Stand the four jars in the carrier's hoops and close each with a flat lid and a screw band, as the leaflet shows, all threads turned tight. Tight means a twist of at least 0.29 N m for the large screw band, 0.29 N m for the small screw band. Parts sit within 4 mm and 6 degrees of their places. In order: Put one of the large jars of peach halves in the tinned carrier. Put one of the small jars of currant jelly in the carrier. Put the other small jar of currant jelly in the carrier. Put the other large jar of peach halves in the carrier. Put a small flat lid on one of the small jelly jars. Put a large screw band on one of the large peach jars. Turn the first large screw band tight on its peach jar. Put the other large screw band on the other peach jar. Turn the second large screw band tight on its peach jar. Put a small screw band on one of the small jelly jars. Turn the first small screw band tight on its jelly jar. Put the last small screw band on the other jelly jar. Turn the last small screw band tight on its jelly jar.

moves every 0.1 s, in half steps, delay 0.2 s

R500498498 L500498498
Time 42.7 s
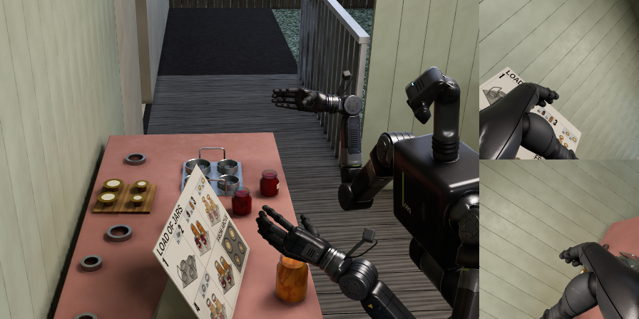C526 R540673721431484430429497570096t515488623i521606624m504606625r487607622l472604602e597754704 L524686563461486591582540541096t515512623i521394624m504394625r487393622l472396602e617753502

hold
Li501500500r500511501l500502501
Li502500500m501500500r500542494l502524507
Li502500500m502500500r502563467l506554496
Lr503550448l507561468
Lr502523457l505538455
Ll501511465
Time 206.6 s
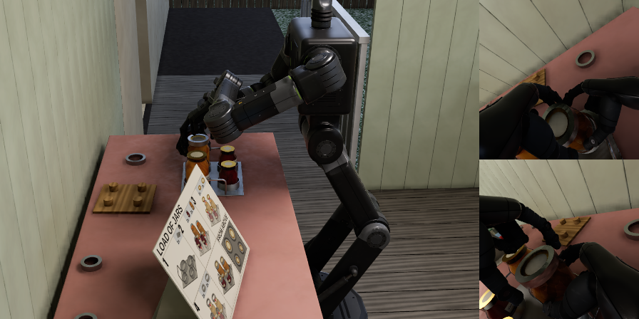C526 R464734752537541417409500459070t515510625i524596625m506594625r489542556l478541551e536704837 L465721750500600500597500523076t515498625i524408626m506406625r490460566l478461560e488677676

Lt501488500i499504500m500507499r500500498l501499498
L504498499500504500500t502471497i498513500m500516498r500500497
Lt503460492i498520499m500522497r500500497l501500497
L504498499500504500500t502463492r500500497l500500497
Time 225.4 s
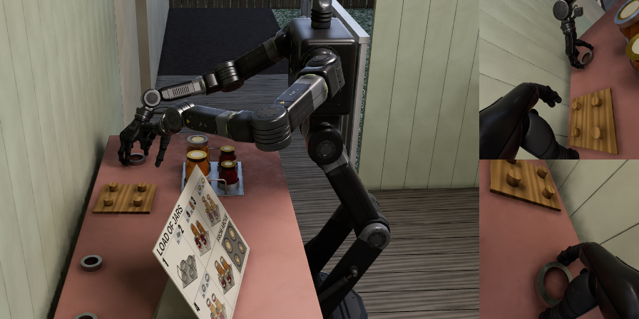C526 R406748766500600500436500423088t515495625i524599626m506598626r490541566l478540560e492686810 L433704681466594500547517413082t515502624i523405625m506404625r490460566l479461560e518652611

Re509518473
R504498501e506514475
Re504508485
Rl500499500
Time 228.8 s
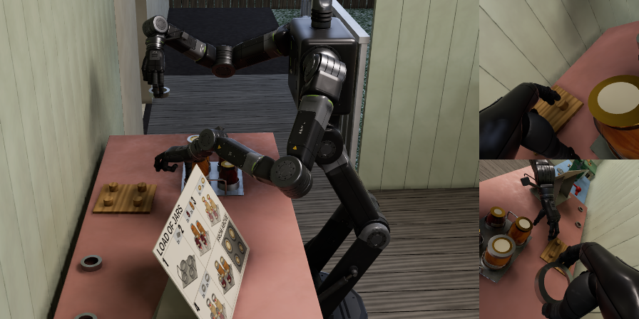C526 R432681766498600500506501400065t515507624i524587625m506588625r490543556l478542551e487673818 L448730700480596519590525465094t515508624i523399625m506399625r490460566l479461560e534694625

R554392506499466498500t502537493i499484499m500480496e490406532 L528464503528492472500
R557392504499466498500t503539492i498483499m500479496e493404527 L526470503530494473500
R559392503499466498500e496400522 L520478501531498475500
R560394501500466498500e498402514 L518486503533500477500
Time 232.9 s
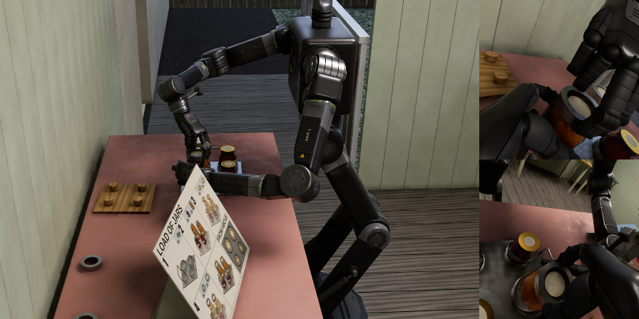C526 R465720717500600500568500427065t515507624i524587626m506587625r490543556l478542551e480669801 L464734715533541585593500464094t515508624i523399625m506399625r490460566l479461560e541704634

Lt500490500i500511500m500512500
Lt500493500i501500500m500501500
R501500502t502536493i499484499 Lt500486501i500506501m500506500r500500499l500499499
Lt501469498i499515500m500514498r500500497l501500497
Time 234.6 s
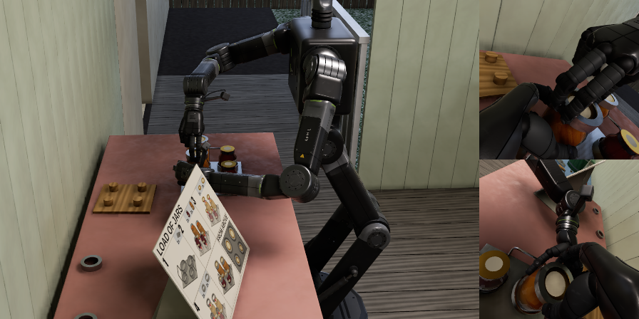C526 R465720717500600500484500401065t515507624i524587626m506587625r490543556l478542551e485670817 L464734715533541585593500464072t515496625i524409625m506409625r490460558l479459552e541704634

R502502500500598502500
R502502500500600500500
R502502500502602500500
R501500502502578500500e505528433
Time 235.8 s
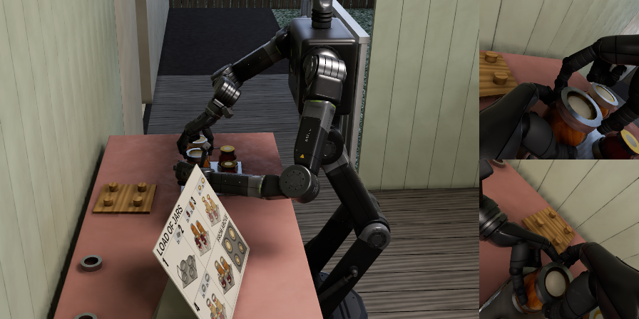C526 R465720717500600500402500478066t515507624i523588626m506588625r490543556l478542551e489686800 L464734715533541585593500464072t515496625i524410625m506409625r490458556l478458551e541704634

R501500502500484500500t500499500i500502500m500502500
R501498502500474500500t500498500i500502500m500502500
R501496502498456500500t500493500i500506500m500506500r500499502l500499501
R501496502498440500500t500492500i500508500m501508500r500499504l500498504
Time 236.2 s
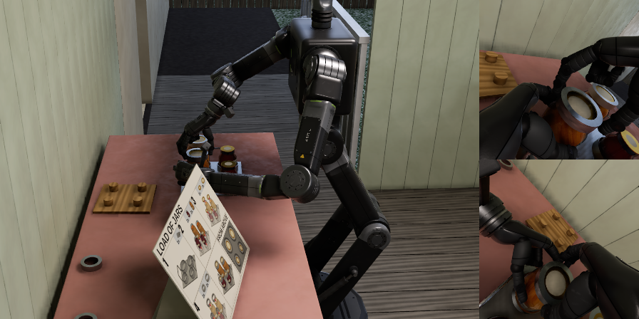C526 R465721717500600501405500470071t516505624i524590625m505590625r490543556l478542551e489685802 L464734715533541585593500464072t515497625i524410625m506409625r490458556l478458551e541704634

R500496502500422500500t500495500i500506500m501505500r500498507l501497504e491462558
R500496502500410500500i500501500m501501500l501499505
R500496502498404500500i500497500m500498500r500500503
R501496502498402500500t500501500r500500502l500500503
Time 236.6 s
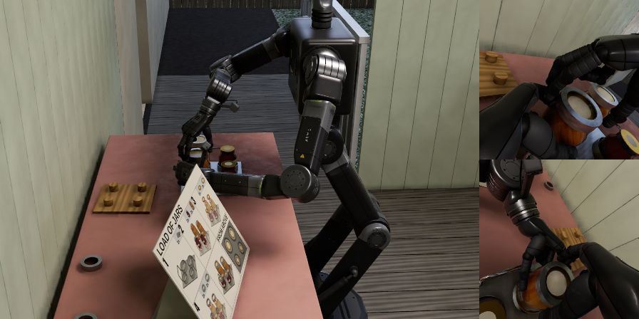C526 R465720717500600501428501431086t515497624i524598626m506597625r490541561l478539555e488681811 L464734715533541585593500464072t515496625i524410625m506409625r490458556l478458551e541704634

R500494502498406500500r500500502e477442511
R498494501498410500500r500500502l500500502
R498494500498410500500r500500502
R500496500499408498500
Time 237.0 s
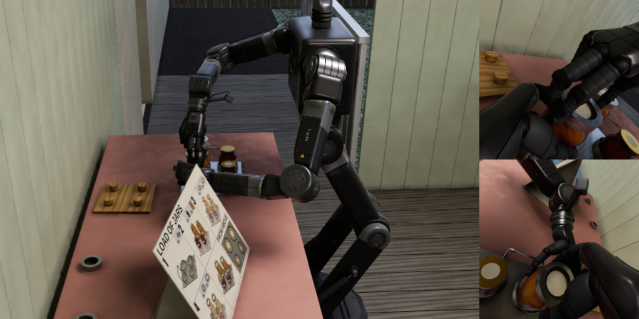C526 R465720717499600501487501401082t516498624i524595626m506596625r490540564l478539558e485670817 L464734715533541585593500464072t515497625i524410625m506410625r490458556l478458551e541704634

R502496500499406498500
R502496500498406500500
R502496500498430500500
R502496500500466500500
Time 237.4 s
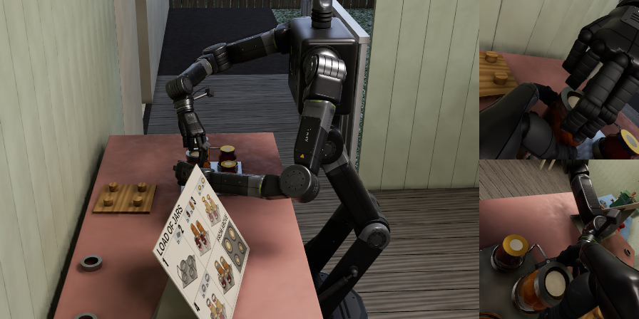C526 R465720717500600500557500418082t516498624i524595626m506596625r490540566l478539559e480667805 L464734715533541585593500464072t515497625i524410625m506410625r490458556l478458551e541704634

hold
hold
hold
hold
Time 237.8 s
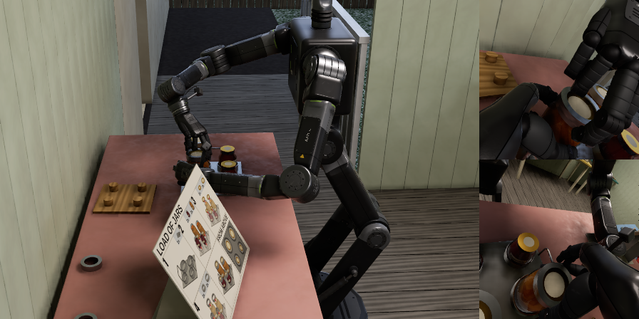C526 R465720717500600500568500427082t516498624i524595626m506596625r490540566l478539559e480667801 L464734715533541585593500464072t515497625i524410625m506410625r490458556l478458551e541704634

hold
R501500502
hold
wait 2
Rt499504500i500497500m500496500
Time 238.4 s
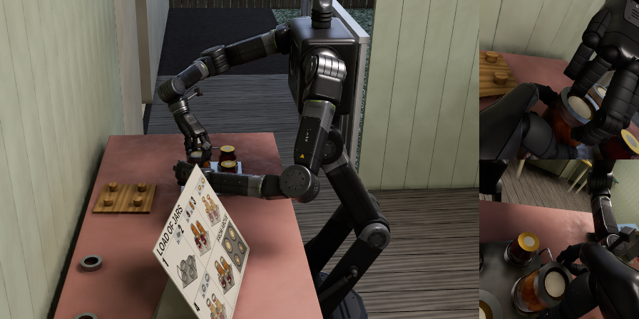C526 R465720717500600500568500427082t516498624i524595626m506596625r490540566l478539559e480667801 L464734715533541585593500464072t515497625i524410625m506410625r490458556l478458551e541704634

R501498502500502500500t499509500i500491500m500490500
Rt500512500i500489500m500488500
R501498502500502500500t500504500i500501500m500498500
R501496502500504502500t501511500i500497500m500496499r500500499l501500499
Rt502527498i499488500m500488498r500500497l501500498
R501498502498504500500t503542492i498479499m500479496l501500497
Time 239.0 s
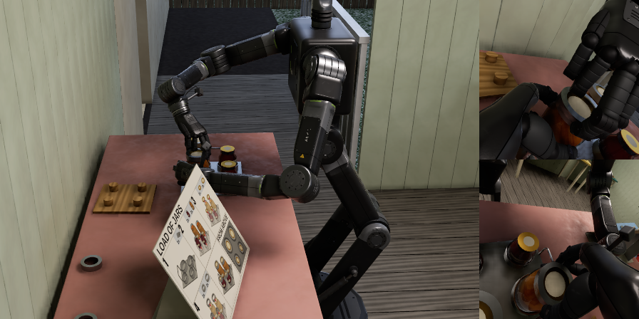C526 R465720717500600500567500426068t515505624i524589626m506588625r490540566l478539559e480667801 L464734715533541585593500464072t515497625i524410625m506410625r490458556l478458551e541704634

R502498500498504500500i498479499m500478496r500500497
R502496500500514500500t504543490i498477498m499476495r500500497l500500498
R504498501500526500500r500500497l500500498
R501498502500544500500r500500497l500501498e505496538 Lt502456492i498524498m501522496r500499499
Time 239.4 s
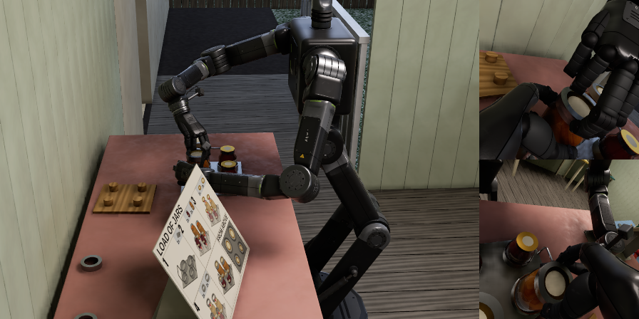C526 R465720717500600500565500424065t514508625i524588626m506588625r490540563l479539557e480667802 L464734715533541585593500464072t515497625i524410625m506410625r490458556l478458551e541704634

R501498502500560500500m500477495r500500497l501501498 L501498502
R501498502500574500500
R501498502498582501500t503540491i499479498m500479496r500501498l500501498
R501500502498586501500t503538492i499480498m500480496e514506541
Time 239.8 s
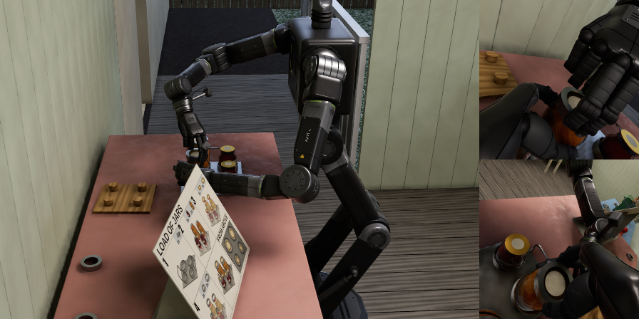C526 R465720717500600501541501409064t515508625i524588626m505587625r490540559l479540554e481667809 L464734715533541585593500464072t515497625i523410625m507410625r490457556l478458551e541704634

R501500502500586500500t503536492i498481498r500501498l500501498
R503500503500586498500t502535493m500481496r499501499l500501499
R504500501500592500500t502534494i498482499m500482497r499501499
R501500502500598502500t502532495i499484499m500483497r499501499
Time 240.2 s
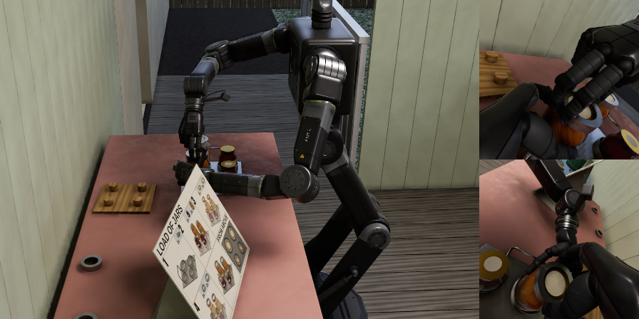C526 R465720717500600501484500401065t515508625i524588626m506587625r490541557l479541552e484668817 L464734715533541585593500464072t515497625i523410625m507410625r490457556l478458551e541704633

R501500502500600502500t503529496i499485500m500484498r500501499
R500500502500598500500t503528496i499486499
R500500500500598500500
R500500500502578500500t502531495i498484499m499483497
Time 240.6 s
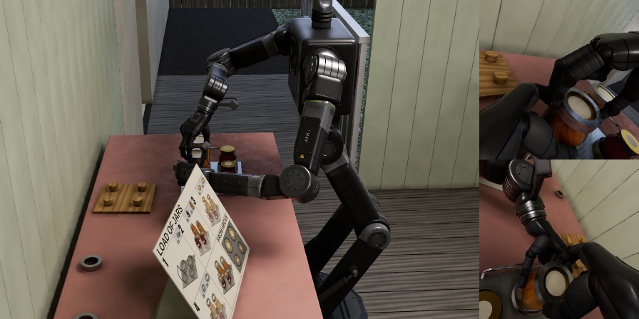C526 R465720717500600500426500433065t515507624i524588625m506588625r490542556l478542551e486676813 L464734715533541585593500464072t515497625i524410625m507410625r490457556l478458551e541704634

R501498502502542500500t502535494i498483499m499483497
R501498502m500482497
hold
hold
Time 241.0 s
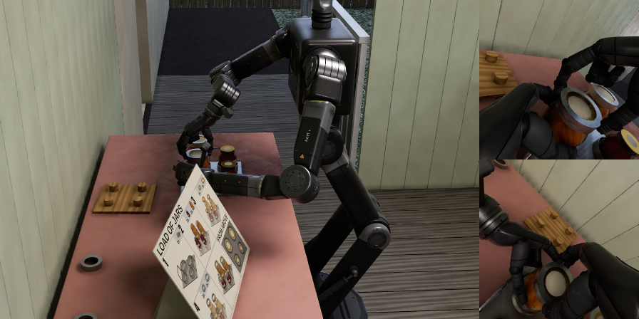C526 R465721717500600500402500478065t515507624i524587625m506587625r490543556l478542551e488683802 L464734715533541585593500464072t515497625i524410625m507410625r490457556l478458551e541704634

R501498502500498500500t501518499i499491500m500491499
Rt499500500i499500500m499500500
R501498502500496500500t500499500i500501500m500501500
R501498502500492500500t500499500i500502500m500502500 Lt503456492m499522497
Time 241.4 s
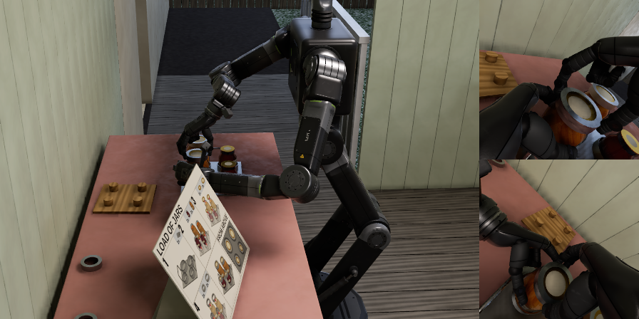C526 R465721717500600500402500478065t515507624i524587625m506587625r490543556l478542551e488683801 L464734715533541585593500464072t515497625i524410625m507410625r490457556l478458551e541704634

R501498502500484500500t500499500i500502500m500502500
R501498502500474500500t500498500i500503500m500503500
R501498502500456500500t500491500i500508500m500508500r500500503l500498502e494478538
R501498502500440500500t500493500i500506500m500506500r500499504l500499503
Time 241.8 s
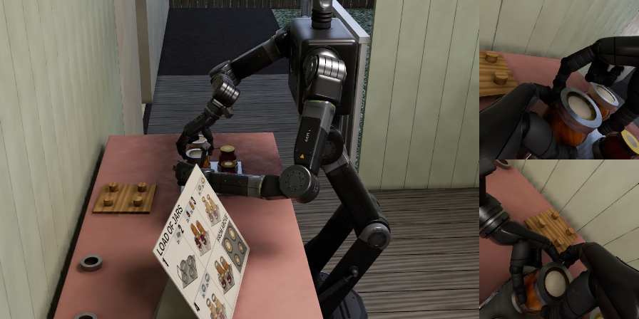C526 R465721717500600500404500473070t515504624i524590625m506589625r490543556l478542551e488683803 L464734715533541585593500464072t515497625i523410625m507410625r490457556l478458551e541704634

R503498503500422500500t500497500i500502500m500503500r500498507l501498505
R503498503498410500500l500499503
R501498504498406500500r500500504
R501496502498406500500r500500502l500500502e483442527
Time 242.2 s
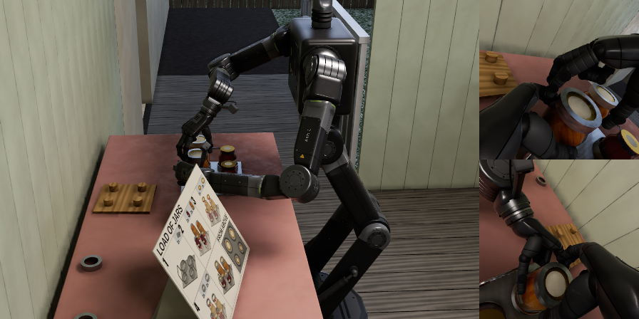C526 R465721717500600501423501437084t515497624i524596625m506596625r490541560l478541554e487678811 L464734715533541585593500464072t515497625i523410625m507410625r490457556l478458551e541704634

R501496502498410500500r500500502e478438507
R500496502498414500500
R500496502499414498500r500500502l500500502
R502496500499412498500
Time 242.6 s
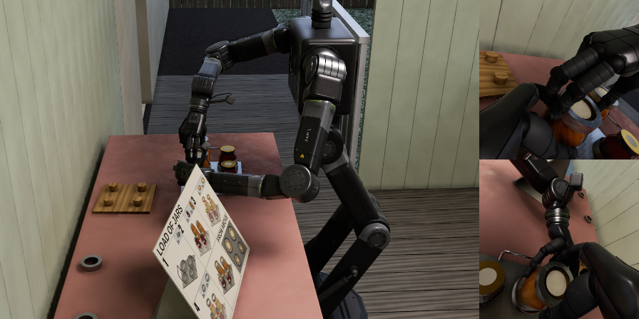C526 R465721717499600501477501403083t515498624i524595626m506596625r490541565l478540557e483667817 L464734715533541585593500464072t515497625i523410625m507410625r490457556l478458551e541704634

R502494500498410500500
R502498500498406500500l501499501
R502498500498422500500
R504496499500456500500
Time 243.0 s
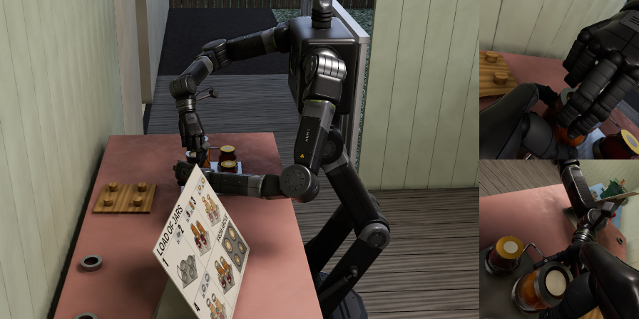C526 R465721717500600500538500408083t515498624i524595626m506596625r490541566l478540559e481665810 L464734715533541585593500464072t515497625i523410625m507410625r490457556l478458551e541704634

hold
hold
hold
R500500502500502500500t500502500i500498500m500498500
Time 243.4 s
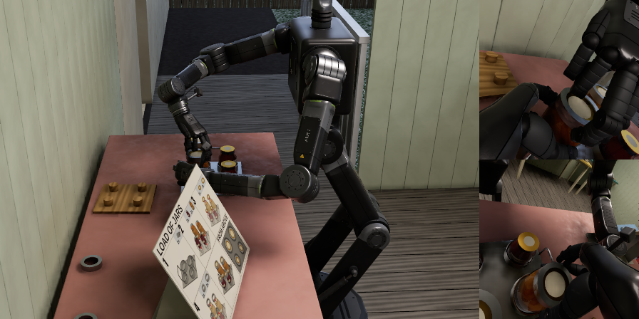C526 R465720717500600500569500427083t515498624i524595626m506596625r490541567l479539560e479665801 L464734715533541585593500464072t516497625i523410625m507410625r490457556l478458551e541704634

Rt500508500i500493500m500492500
R501498502500504500500t500512500i500489500m500488500
Rt500512500i500489500m500489500
R503498503500504502500i500497500m500497499r500500499l500500499
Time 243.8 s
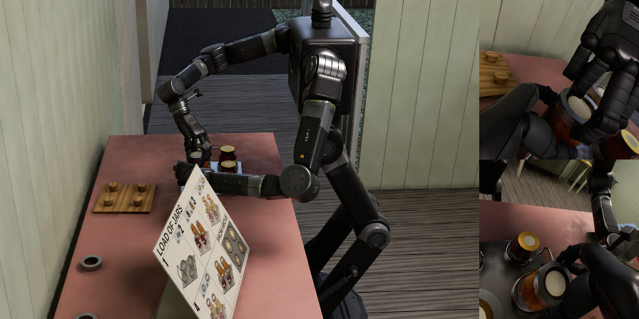C526 R465721717500600500568500427077t515501624i524592626m506593625r490541567l479539560e479665801 L464734715533541585593500464072t516497625i523410625m507410625r490457556l478458551e541704634

R501498502t501524498i499490500m500490498r500500497l500500498
R501498502500502500500t503540493i498482499m500482496l501500497
R501498502500504500500t504542492i498480499m500480496r500500497
R502498500500514500500t504544490i498476497m500476495r500500497l501501497
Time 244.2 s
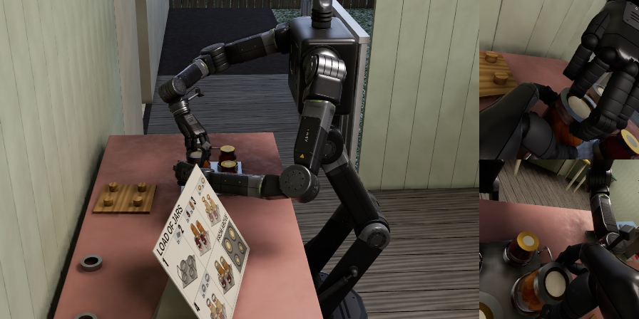C526 R465721717500600500566500425066t515506624i524588625m506588625r490541565l479539559e479665802 L464734715533541585593500464072t516497625i523410625m507410625r490457556l478458551e541704634

R502498500500526500500r500500497
R501498502500544500500t504544489r500500497l500500498e505496538
R501498502498560500500r500500497l500500498
R501498502498572501500t504543490i497478498m500478496l500500498
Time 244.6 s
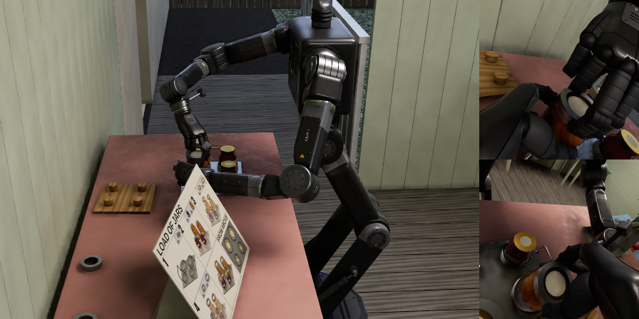C526 R465721717500600501559501419064t515507625i525587625m506587625r490541562l479540555e480666804 L464734715533541585593500464072t516497625i523410625m507410625r490457556l478458551e541704634

R501500502500580502500t504539492i497480498m500479496r500501497l500501498
R501500502500584500500t503535494i497482499m500481497l500501498e511498538
R503500503500586500500t503532495i498483499m500483497
R503500503500586500500t502530495i498484499m500484497r499501499l500501499
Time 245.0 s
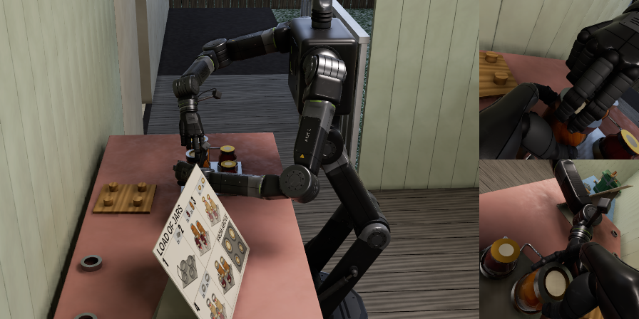C526 R465721717499600501507501400065t516507625i524587625m506588625r490541558l479540553e482664815 L464734715533541585593500464072t516497625i523410625m507410625r490457556l478458551e541704634

R503500503500590500500
R501500502498592500500r500501499l500501499
R502500500500596500500t502532495i498482499m500482497r500501499
R502500500500598500500t502534494
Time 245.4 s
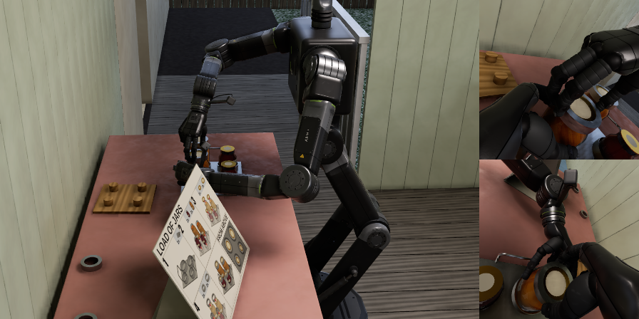C526 R465721717500600501456501410065t516507624i524587625m506588625r490542557l478541551e484667817 L464734715533541585593500464072t516497625i523410625m507410625r490457556l478458551e541704634

R502500500502598500500
R501500502502584500500
R501500502502550500500
hold
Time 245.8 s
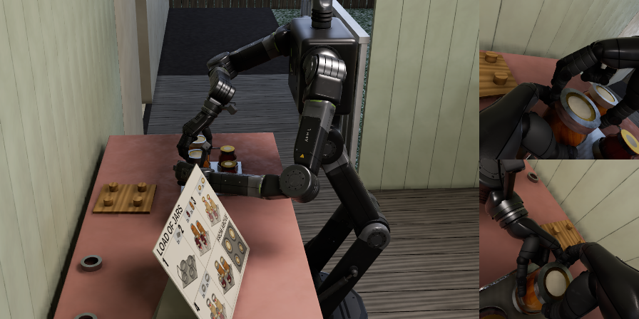C526 R465721717500600499409500458065t516507624i524587625m506588625r490543556l478542551e486678807 L464734715533541585593500464072t516497625i523410625m507410625r490457556l478458551e541704634

hold
Rt502529496i498485499m500484498
R501498502502498500500t501512500i499494500m500493500
R501498502500496500500t500499500i500501500m500501500
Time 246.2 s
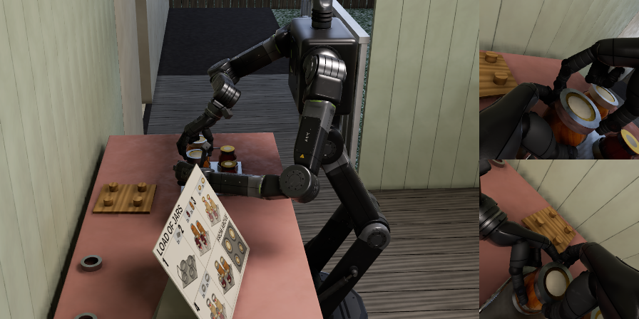C526 R465721717500600500402500479065t516507624i524587625m506588625r490543556l478542551e487681802 L464734715533541585593500464072t516497625i523410625m507410625r490457556l478458551e541704634

R501500502500492500500i500501500m500501500
R501498502500484500500t499499500i500502500m500502500e496488515
R501498502500474500500t499499500i500502500m500502500
R501498502500458500500t499496500i500504500m500504500
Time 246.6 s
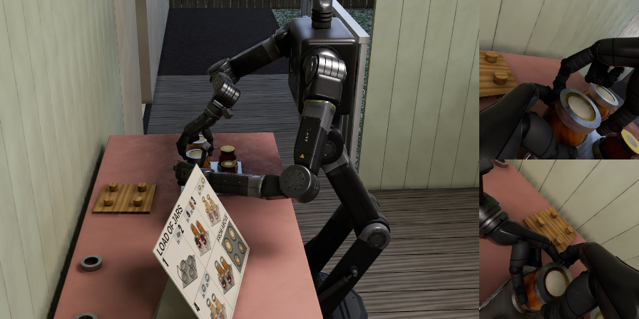C526 R465721717500600500403500476069t516505624i524589625m506589625r490543556l478542551e486681802 L464734715533541585593500464072t516497625i523410625m507410625r490457556l478458551e541704634

R501498502500440500500t499491499i500508500m500508500r500498503l500499501
R501496502498422500500t499493500i500505500m500505500r500498506l501498505e494460556
R501498502498410500500t500497500i500502500m500502500r500499505l500498504
R501498504498404500500r500500503l501499506
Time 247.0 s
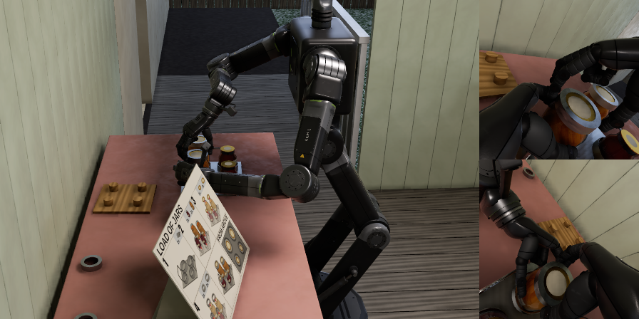C526 R465721717500600501418501443082t515498624i524595626m506595625r490541558l478541551e485675812 L464734715533541585593500464072t516497625i523410625m507410625r490457556l478458551e541704634

R501496502498404500500t500502500r500500502e482436522
R500494502498408500500r500500502l501500504
R500494500498414500500r500500502l500500502
R500496500498418500500r500500502
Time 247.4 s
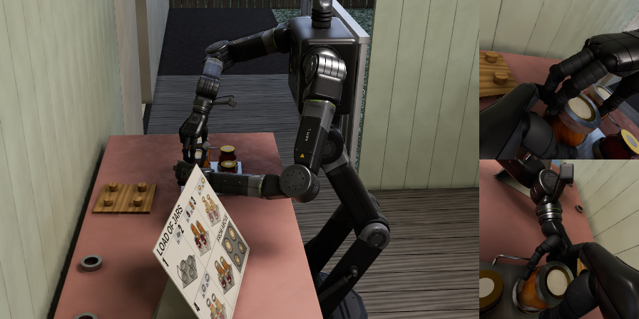C526 R465721717500600501471501404083t515498624i524596626m506596625r490541563l479539558e482663817 L464734715533541585593500464072t516497625i523410625m507410625r490457556l478458551e541704634

R502496500498418500500r500500502
R502496500499414498500
R504498501500408498500
R502496500498418500500
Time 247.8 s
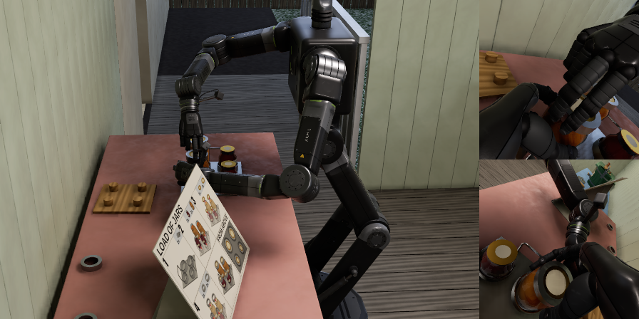C526 R465721717499600501522501402082t515498624i524596626m506596625r490541565l478539559e480662813 L464734715533541585593500464072t516497625i523410625m507410625r490457556l478458551e541704634

R504496501498452500500
R502498500
hold
hold
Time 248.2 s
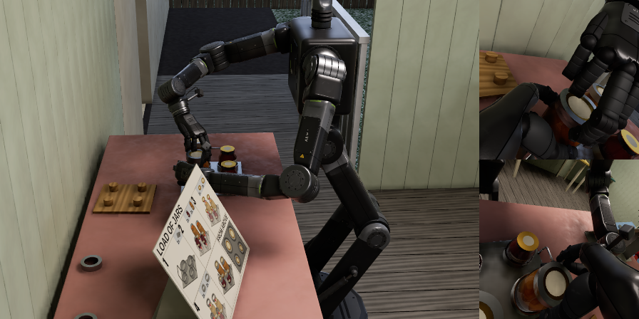C526 R465721717501600499568499426082t515498624i524596626m506596625r490541565l478539559e479664801 L464734715533541585593500464072t516497625i523410625m507410625r490457556l478458551e541704634

Rt500503500i499499500m500499500
R501498502500502502500t500508500i499493500m500493500
Rt500513500i500489500m500488500
R503498503500504500500t500511500i500489500m500488500
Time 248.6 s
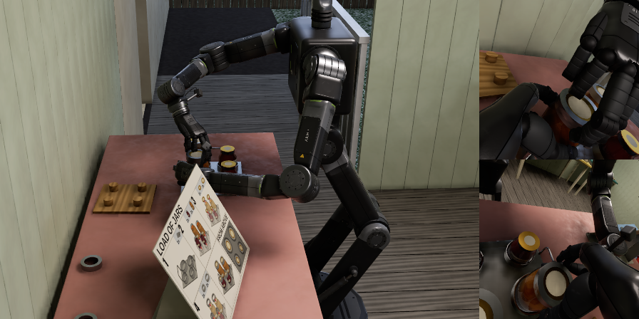C526 R465721717500600500568499427080t515500624i524595626m506595625r490541565l478539559e479664801 L464734715533541585593500464072t516497625i523410625m507410625r490457556l478458551e541704634

Rt500501500i500501500m500500499
R501498502500504500500t501517500i499494500m500494499r500500499l500500499
Rt503534496i499486500m500486498r500500497l500500497
R501498502500504500500t504545490i498478498m500479496l501500497
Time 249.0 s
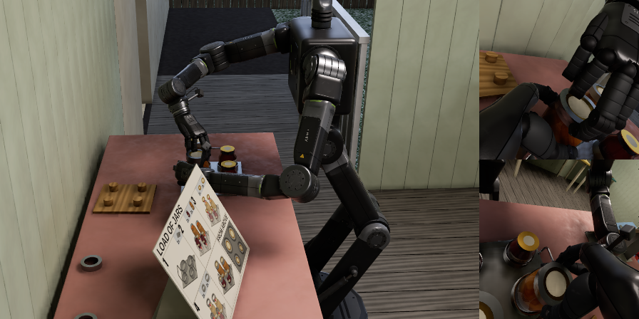C526 R465721717500600500567500425069t515505624i524589626m506589625r490541565l478539559e479664802 L464734715533541585593500464072t516497625i523410625m507410625r490457556l478458551e541704634

R502498500500514500500m500478496r500500497
R504498501500526500500t504544489i498477498m499477495r500500497l501501498e500492523
R504498501500542500500l501501498
R502498500500558500500r500500497l500500498
